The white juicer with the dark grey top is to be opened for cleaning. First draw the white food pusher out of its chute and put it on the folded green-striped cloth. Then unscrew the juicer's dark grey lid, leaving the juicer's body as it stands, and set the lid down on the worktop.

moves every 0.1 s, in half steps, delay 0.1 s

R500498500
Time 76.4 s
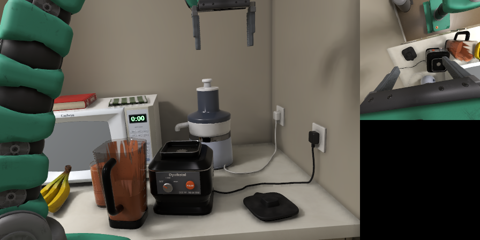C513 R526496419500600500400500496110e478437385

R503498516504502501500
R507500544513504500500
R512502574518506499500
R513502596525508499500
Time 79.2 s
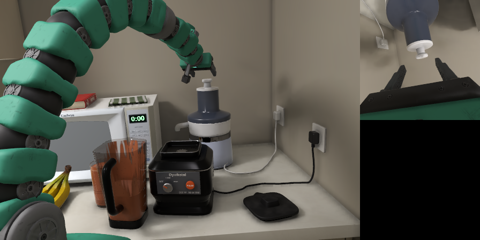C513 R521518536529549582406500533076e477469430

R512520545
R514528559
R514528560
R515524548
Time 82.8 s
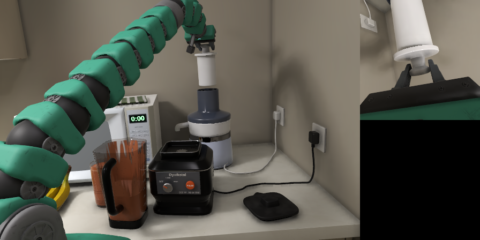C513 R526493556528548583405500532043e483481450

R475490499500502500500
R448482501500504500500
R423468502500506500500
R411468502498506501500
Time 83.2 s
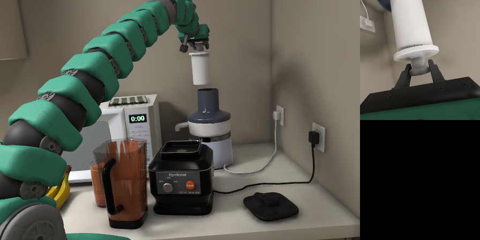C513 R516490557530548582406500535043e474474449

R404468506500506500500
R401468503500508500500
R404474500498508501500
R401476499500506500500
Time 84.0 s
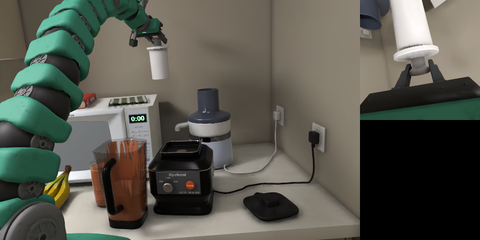C513 R472484555539548578411500545043e439462445

R406512472498508501500
R406518474498506501500
R408516474498506501500
R421520474498506501500
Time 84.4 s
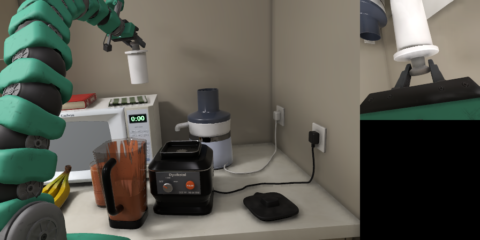C513 R452487550543548576413500549043e421461439

R447526483498504501500
R472528492
R493518496
hold
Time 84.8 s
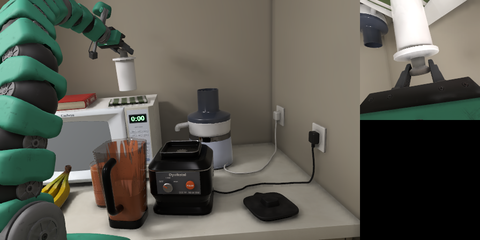C513 R444493548545548575414500551043e414463438

hold
hold
hold
hold
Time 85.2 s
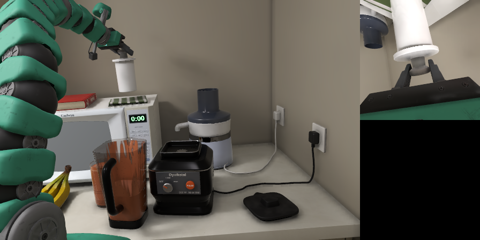C513 R444493547545549575414500551043e414463438

hold
R499494496
hold
hold
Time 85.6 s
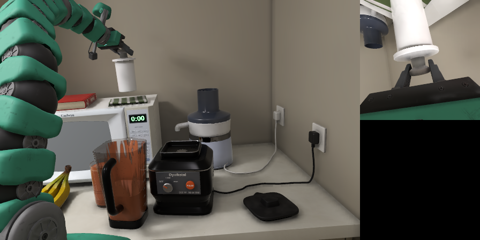C513 R444493547545549575414500551043e414462437

hold
R501514498
R501528498
R499528498
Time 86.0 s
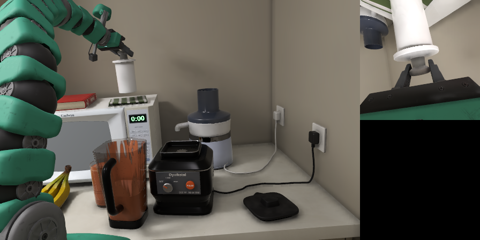C513 R444496547545549575414500551043e413463437

R498518499
R499512498
R499508498
hold
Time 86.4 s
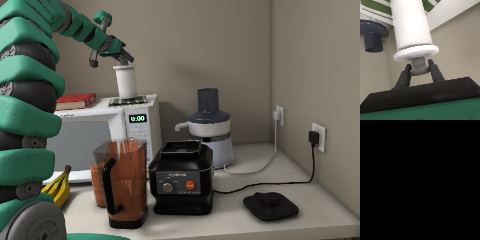C513 R444500547545549575414500551043e412465438

hold
R501498498
hold
R501500498500500500533
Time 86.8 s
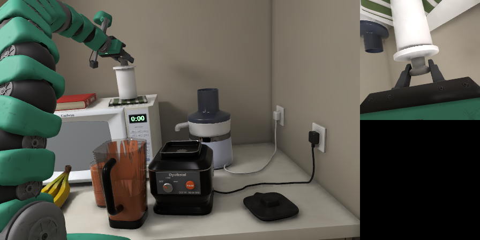C513 R444500547545549575414500551043e412465438

hold
hold
hold
hold
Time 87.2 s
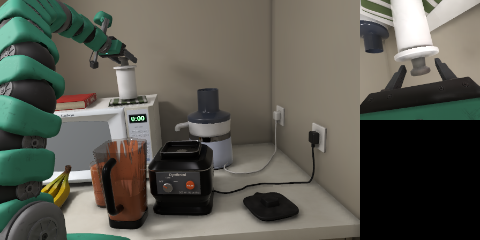C513 R444501547545549575414500551076e412465438

R499496498
R499494496
R490484480
R478472461
R467456447
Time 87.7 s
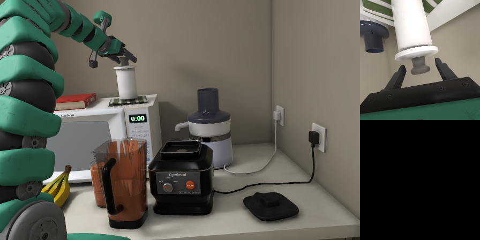C513 R443499544544549575414500551076e409463433

R471448446500502500534
R508456458497508503500
R554476479491514505500
R586498507489518505500
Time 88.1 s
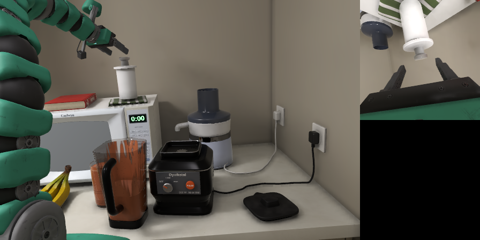C513 R442490534546550573416499554107e409456427

R597512523489518505500
R604524527492518507500
R604526525494516506500
R600536518494516506500
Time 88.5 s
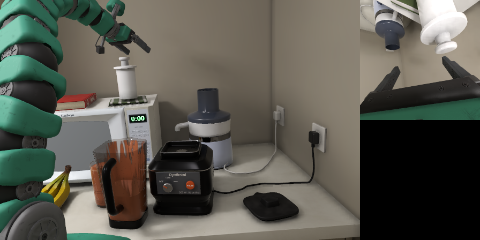C513 R463494539553559561424500565110e425461441

R598546512494516506500
R592552507495516506500
R589560502495514506500
R587564498495514506500
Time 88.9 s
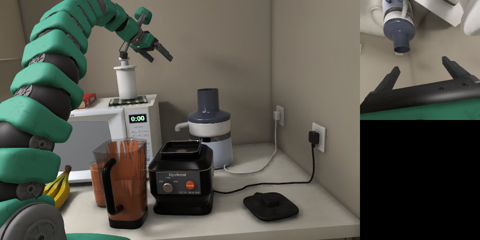C513 R484505542557565551433500574110e440469450

R582566496495514506500
R580568496496512507500
R578562495495512506500
R565554493497510505500
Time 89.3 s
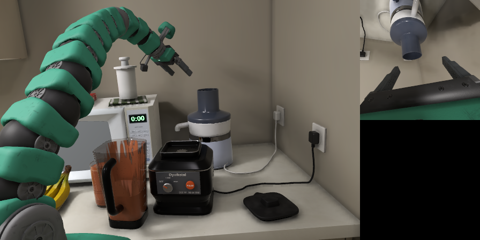C513 R503520542558570543441500580110e453479456

R547542496499508502500e537534512
R525516494
R508504498500500500500
hold
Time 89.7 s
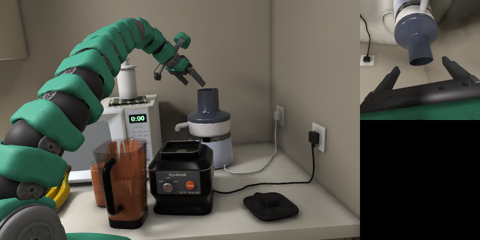C513 R512528542558571539445500583110e458483458

hold
R512512507
R526530515499500502500
R538544522
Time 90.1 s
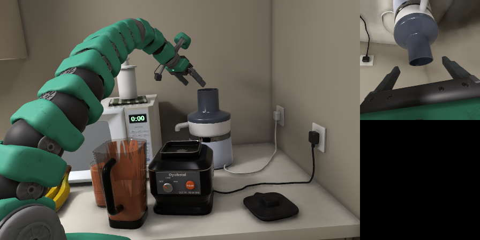C513 R513530543558572539444500583110e461487460

R539544524
R536544522500500500500
R533540519
R524532516
